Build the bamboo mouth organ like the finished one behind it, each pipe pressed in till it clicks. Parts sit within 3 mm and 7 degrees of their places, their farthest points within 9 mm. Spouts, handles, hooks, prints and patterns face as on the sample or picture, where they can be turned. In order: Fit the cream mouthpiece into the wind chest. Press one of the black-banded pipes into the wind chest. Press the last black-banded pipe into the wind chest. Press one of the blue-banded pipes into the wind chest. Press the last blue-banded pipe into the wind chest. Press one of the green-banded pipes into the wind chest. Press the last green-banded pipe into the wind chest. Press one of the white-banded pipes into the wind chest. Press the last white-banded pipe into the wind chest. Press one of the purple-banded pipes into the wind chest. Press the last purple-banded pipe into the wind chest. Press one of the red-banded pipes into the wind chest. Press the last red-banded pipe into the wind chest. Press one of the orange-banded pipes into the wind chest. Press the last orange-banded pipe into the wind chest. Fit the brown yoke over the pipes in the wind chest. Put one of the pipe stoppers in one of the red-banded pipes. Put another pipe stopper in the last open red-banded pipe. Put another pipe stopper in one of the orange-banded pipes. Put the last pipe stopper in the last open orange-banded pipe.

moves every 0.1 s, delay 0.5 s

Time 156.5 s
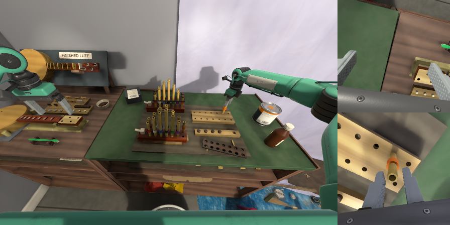C543 R597627402501600500578500562027e624551314 L381584335500600499400500499110e339552255

R499499499
hold
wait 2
R500499498500500500473
hold
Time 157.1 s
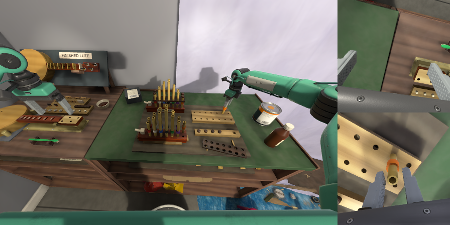C543 R597628402501600500578500562027e624552314 L381584335500600499400500499110e339552255

hold
hold
hold
hold
R501495499
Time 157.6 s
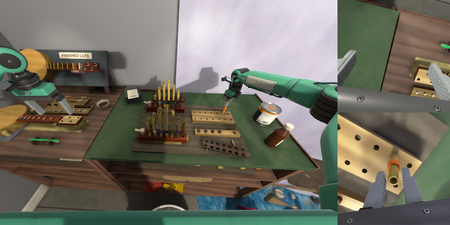C543 R597628402501600500578500562015e624552314 L381584335500600499400500499110e339552255

R501486499
R498481497
R493483493e499488500
R485486486e501488499
R475487479e504491496
R467489472
